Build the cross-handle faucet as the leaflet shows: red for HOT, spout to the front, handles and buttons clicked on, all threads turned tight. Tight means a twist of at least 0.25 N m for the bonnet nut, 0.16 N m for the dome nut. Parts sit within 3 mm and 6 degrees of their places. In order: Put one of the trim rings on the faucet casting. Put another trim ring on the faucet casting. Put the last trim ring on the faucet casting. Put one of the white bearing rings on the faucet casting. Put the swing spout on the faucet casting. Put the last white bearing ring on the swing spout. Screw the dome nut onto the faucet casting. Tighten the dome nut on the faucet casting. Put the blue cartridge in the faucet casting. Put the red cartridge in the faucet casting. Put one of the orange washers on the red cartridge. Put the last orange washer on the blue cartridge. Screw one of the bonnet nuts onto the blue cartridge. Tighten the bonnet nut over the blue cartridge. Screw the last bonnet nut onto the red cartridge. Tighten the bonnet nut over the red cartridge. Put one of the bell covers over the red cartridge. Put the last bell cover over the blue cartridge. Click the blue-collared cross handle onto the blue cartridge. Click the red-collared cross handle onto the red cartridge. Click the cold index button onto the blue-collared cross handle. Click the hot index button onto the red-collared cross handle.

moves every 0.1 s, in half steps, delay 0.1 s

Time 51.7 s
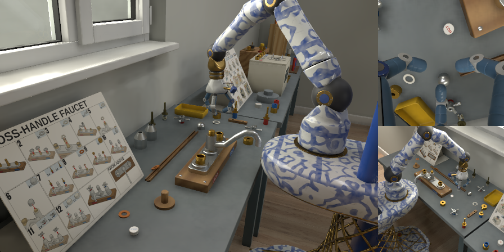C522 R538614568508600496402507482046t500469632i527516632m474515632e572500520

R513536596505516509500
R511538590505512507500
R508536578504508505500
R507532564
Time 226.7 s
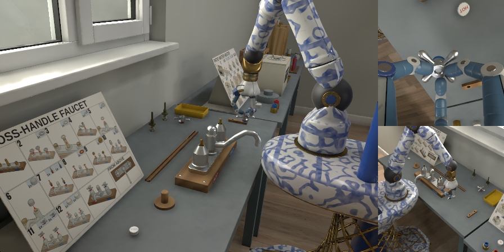C522 R566611558500600501467499594018t500479632i513507632m487507631e575490502

R455464455498430501500
R455464455500428500500
R452464452500428500500
R448462449500428500500
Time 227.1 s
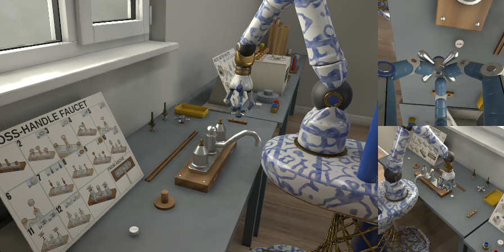C522 R556603549500600501423500564018t500479632i513507632m487507631e581485495

R445462446499434498500
R441462441499440498500
R441466441498454501500
R448472447498472501500
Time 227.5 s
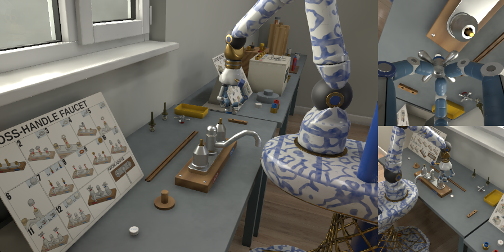C522 R544595537501600501403500523018t500479632i513507632m487507631e587482489

R461482459498486501500
R470494471
R483500483
R493500492
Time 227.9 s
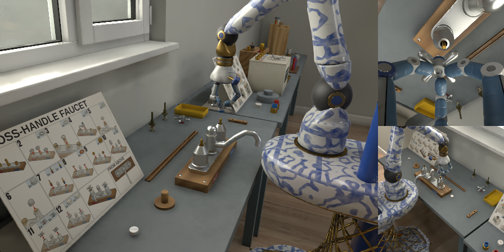C522 R536592529500600500401500513018t500479632i513507632m487507631e587482487

hold
hold
hold
R502506489
R503512480
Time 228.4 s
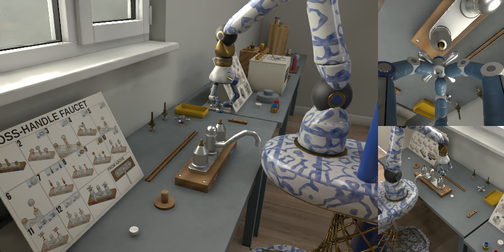C522 R535592529500600500401500513018t500479632i513507632m487507631e587482486

R503516480
R501518487
R501516491
R500512496
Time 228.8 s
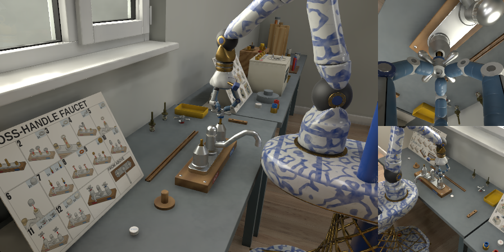C522 R536596525500600500401500513018t500479632i513507632m487507631e587482486

R501512497
R500514500
R500516500
R500516500
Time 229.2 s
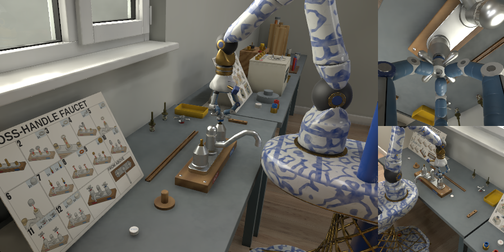C522 R536599524500600500401500513018t500479632i513507632m487507631e585483486

R500516500
R498514501
R500516500
R500520500
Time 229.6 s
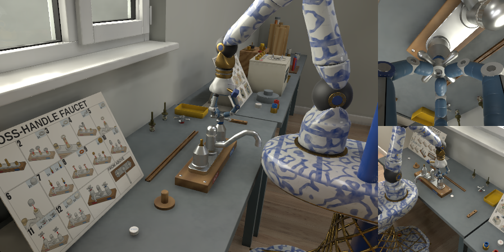C522 R536601524500600500401500513018t500479631i513507631m487507631e583483487

R500520500
R500520500t500510496i487493492m512493492
hold
R500518500
R500512500
R500506500
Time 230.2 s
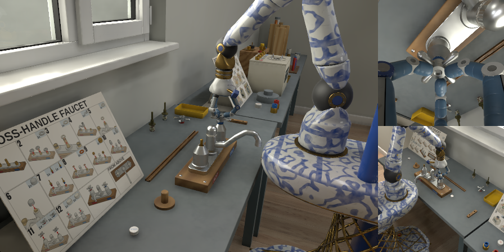C522 R536602524500600500401500513018t500478630i513507630m487507630e582484487

R500500500
R500496500
R500494500
hold
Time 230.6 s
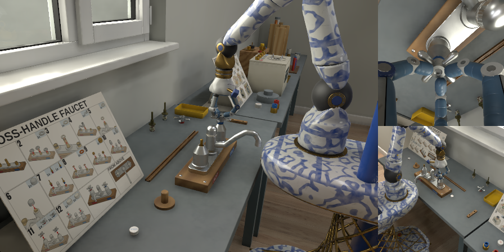C522 R536601524500600500401500513018t500479632i513507632m487507632e583483487

hold
Rt500507496i490494493m510495493
R500496500500498500500t500503499i496498498m503498498
Rt500499500i501500500m499500500
R499494503500498500500t500498500i501501500m499501500
R494484513500500500500t500497500i502501500m498501500
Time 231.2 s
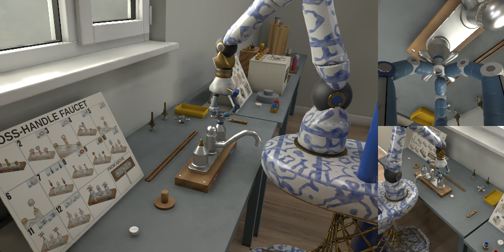C522 R536601524500600500401500512018t500479632i513507632m487507632e583483487

R487476527500502500500t500496500i505503500m495503500
R475484552t500498500i506504500m494504500
R463496576t500501500
R456512592502498499500
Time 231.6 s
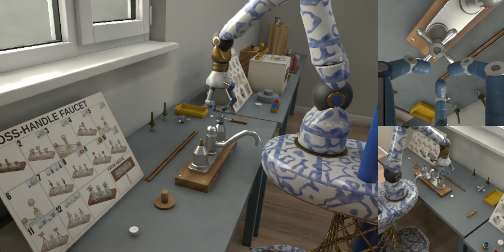C522 R532597533500600499401500513028t500475632i518510632m482510632e581484488

R453522597e426546543
R453528597501496502500
R451532596501494502500i501500500
R453536595503494501500
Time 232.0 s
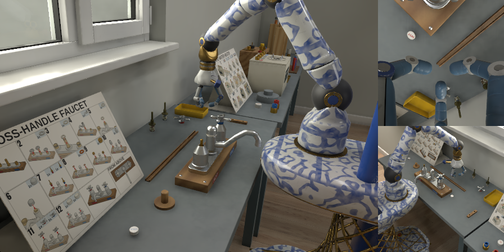C522 R522602553501600499401501511030t500477632i519511632m480511632e567493498

R455538594503496501500
R454540592503496501500
R454542592501496502500
R454544592501496502500
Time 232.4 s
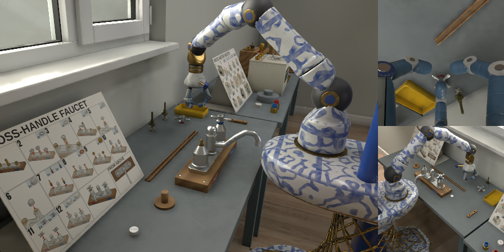C522 R514609570501600499400501508030t500477632i520511632m480511632e556508512

R456546587503496503500
R463542576503498503500
R468538561
R477532545
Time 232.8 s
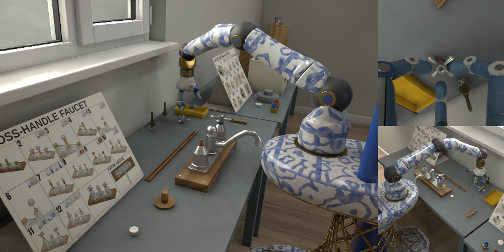C522 R505619590501600499400501505030t500477632i520511632m480511632e550528526

R485526527
R492514514
hold
hold
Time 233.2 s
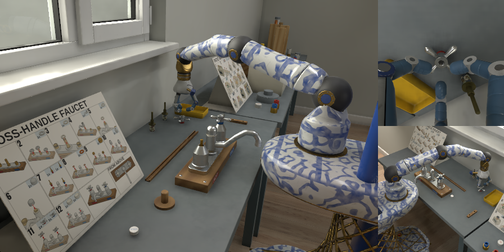C522 R502624595500600500400501505030t500477632i520511632m480511632e550541533

R500500500
R500502500
R498512501
R498524501
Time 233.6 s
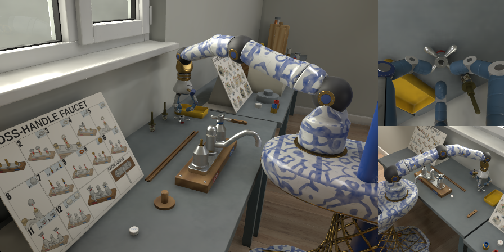C522 R502624595500600500400500505030t500477633i520511632m480511632e550540533

R499534503
R501536502
R501530502
R500520500
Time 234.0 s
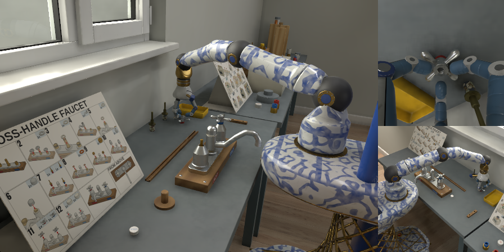C522 R502631596500600500400500506030t500477632i520511632m480511632e550545534

R500508500
hold
R500502500
hold
Rt500503500i498499500m502499500
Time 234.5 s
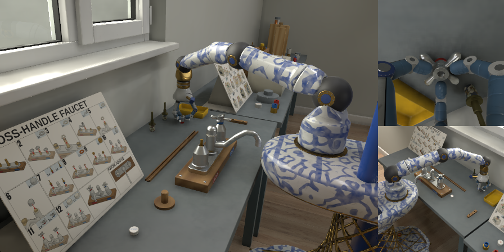C522 R502633596500600500400500506030t500477632i520511632m480511632e549546534

Rt500505500i496498500m504498500
hold
Rt500503501i496498501m504498501
Rt500503501i496498501m504498501
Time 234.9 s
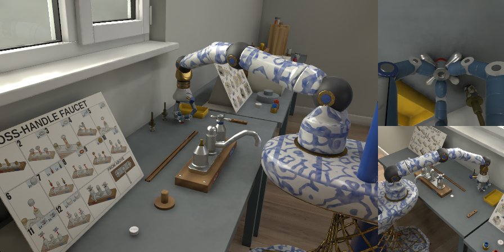C522 R502633596500600500400500506022t500481632i517510632m483510632e549546534

Ri498499500m500500501
Rt500500499i497498498m503498498
Rt500504496i492495494m509495493
Rt500508494i487493491m514492490
Rt500509494i487493490m514492490
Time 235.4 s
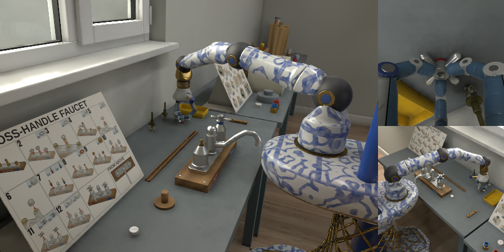C522 R502633596500600500400500505019t500483632i515508632m485509632e549546534

Ri487493491
hold
R500498500
R502482493
R502462482500498500500
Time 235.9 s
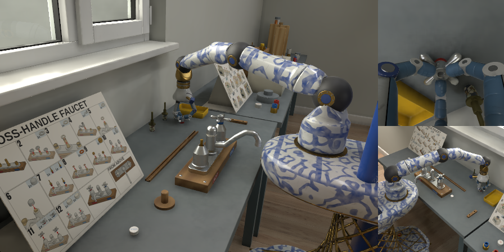C522 R502633596500600500400500505018t500483631i514508632m485508632e549546534

R504444460500496500500
R506438438500492500500
R509438417500484500500e500400432
R509442407499476498500e506406427
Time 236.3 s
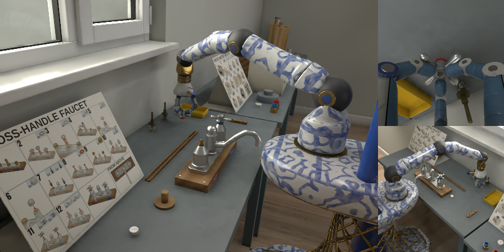C522 R502623588500600500400500502018t500483632i514508632m485508632e549531527

R511450400499468498500
R510454398499462498500
R512458397499456498500
R511462395499450498500
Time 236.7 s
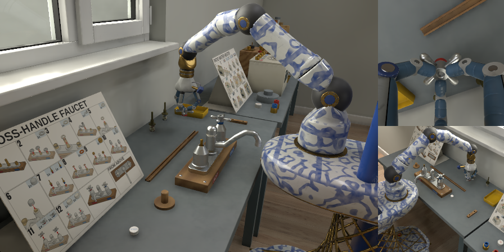C522 R504613568499600501402500481018t500483632i514508632m485508632e552512512

R510466396499446498500
R509466394499444498500
R511468393499442498500
R511470393499442498500
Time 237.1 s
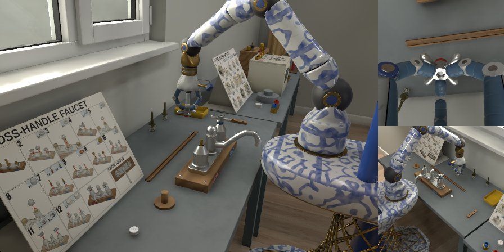C522 R506605545499600501416500445018t500483632i514508632m485508632e560499501

R513472392499442496500
R511472393499444496500
R510474391499446498500
R511476393497452499500
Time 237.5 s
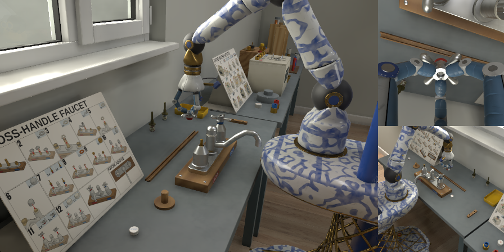C522 R509599523500600501446501416018t500483632i514508632m485508632e569491492

R513476392497458499500
R511478393499462498500
R511482393500470500500
R510484396498478501500
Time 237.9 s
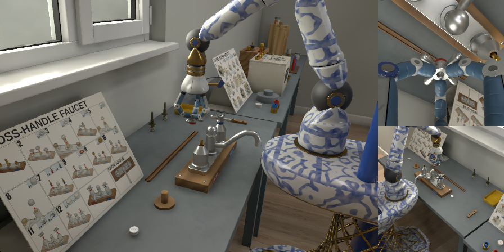C522 R511594500500600501476501403018t500483632i514508632m485508632e577486485

R510486408497488499500i488492491m514493490
R509492424499494498500
R507498444
R503502463
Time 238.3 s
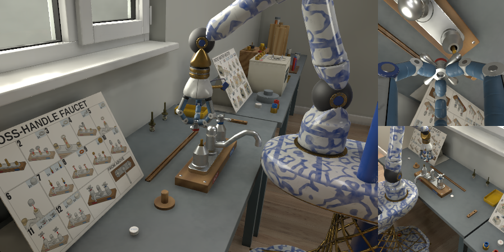C522 R513592480500600501487501401018t500483632i514508632m485508632e581484479

R501502480
hold
R500500500498500501500
hold
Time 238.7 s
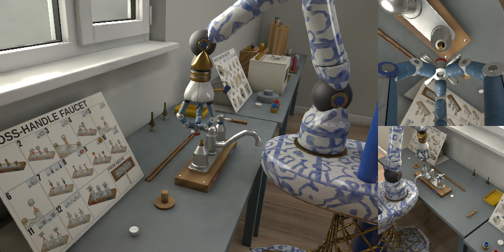C522 R513592475500600501487501401018t500483632i514508632m485508632e581484478

hold
R512504504
R523512509502502499500
R523516510
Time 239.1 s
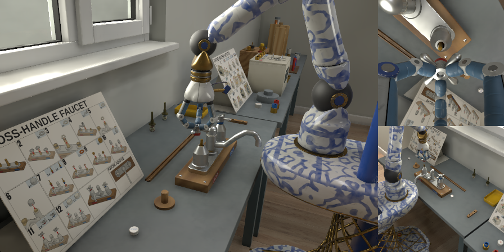C522 R514593476500600500487500401018t500483632i514508632m485508632e581484478

R517518506502502499500
R510516505
R505514502
R501512502
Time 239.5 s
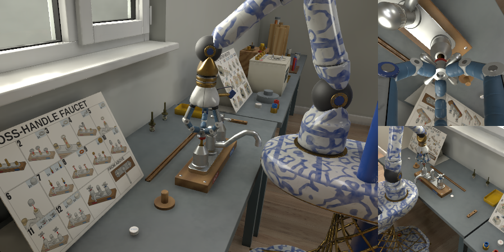C522 R518597477500600501485501401018t500483632i514508632m485508632e582484478

R500514500
R500518500e490504491
R500520500
R501516497
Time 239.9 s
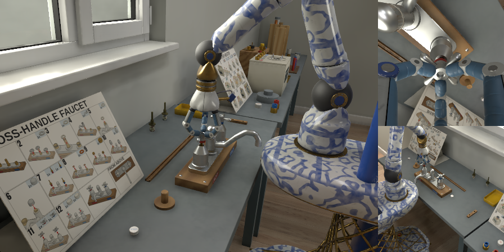C522 R518600477500600501485501401018t500483632i514508632m485508632e580484478

R502514499
R502514499
R502518499
R502520499i489492492m514494491
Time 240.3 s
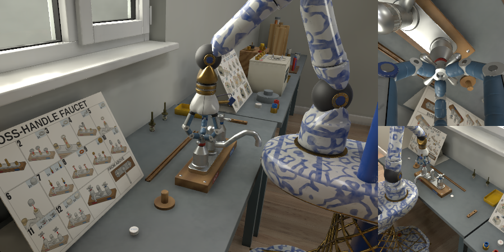C522 R518602477500600501485501401018t500482631i514508631m485508631e578485477

Ri487493492m514493492
R500518500
R500516500
R500510500
R502504499
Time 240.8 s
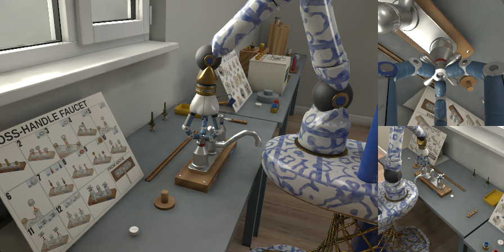C522 R518603477500600501485501401018t500482630i515508630m485508631e578485477

R502498499
R502494499
R500492500
hold
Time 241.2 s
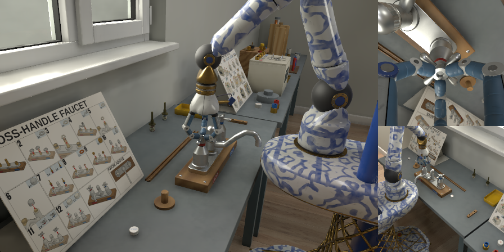C522 R518602477500600501485501401018t500482632i514508632m485507632e579485477

hold
hold
R500498500i487493490m514493489
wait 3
Rt500506497i492495494m509496494
R502496499500498500500t500501499i498499499m502499499
R502494499t500499500i501500500m499500500
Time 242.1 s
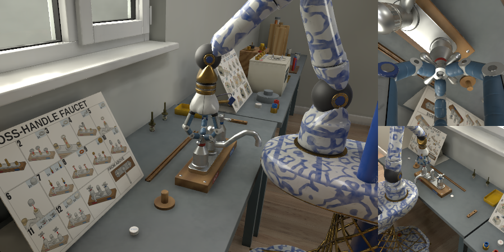C522 R518602477500600501485502401018t500482632i514508632m485507633e579485477

R499494498t500498500i502501500m498501500
R495484491t500497500i503502500
R488474479500502500500t500495500i505503500m495504500
R472476455500500500500i504503500
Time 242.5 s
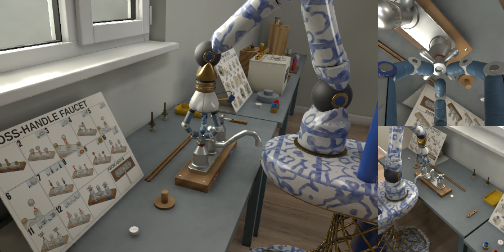C522 R517599476500600501486502401022t500480632i516509632m483508633e580484477

R457484433500496500500
R447496417500490500500
R447506411500486500500t500500501i501501501
R444516410498484501500
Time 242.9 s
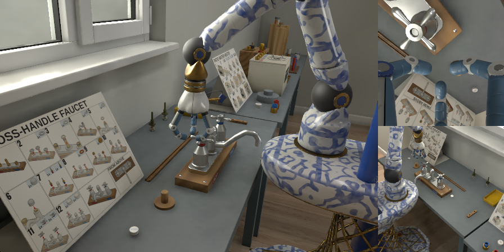C522 R508597461501600502490502400030t500477632i519511632m480511633e575487473

R444520410498480501500
R445524412498478501500
R447528411498476501500
R446534416499476503500
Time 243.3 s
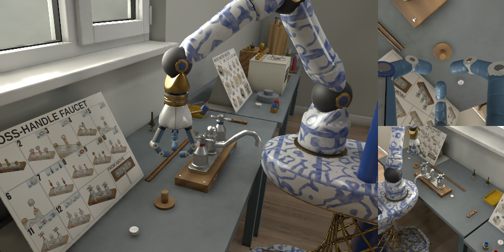C522 R496601443501600502505502400031t500477633i520512633m480511633e563495466

R446536416497476503500
R447540417496478501500
R448546419498480501500e454574451
R451552422499484503500
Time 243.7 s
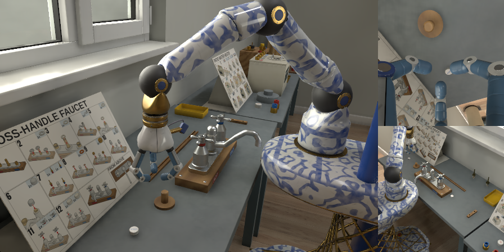C522 R486608427501600501520501402031t500477633i520512633m480511633e551508458

R456556429499488503500
R464556445499492503500
R474554459
R484546476497498503500
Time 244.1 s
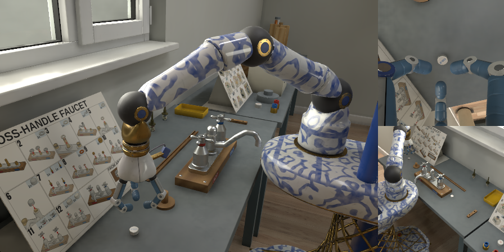C522 R476621411501600501529501404031t500477633i520512633m480511633e542526448

R492536490
R497520497
hold
R500498500500500500500
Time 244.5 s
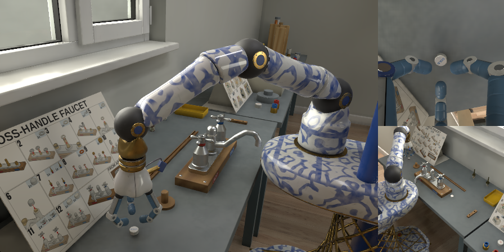C522 R474627409500600500530500405031t500477633i520512633m480511633e540533446

R501498502
hold
R498502501
R501510502
R501522502
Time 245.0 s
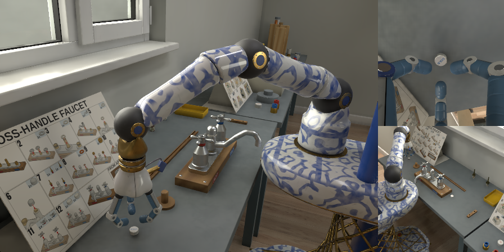C522 R474627409500600500530500405031t500477633i520512633m480511633e540533446

R501532502
R501536502
R500528500
R500518500
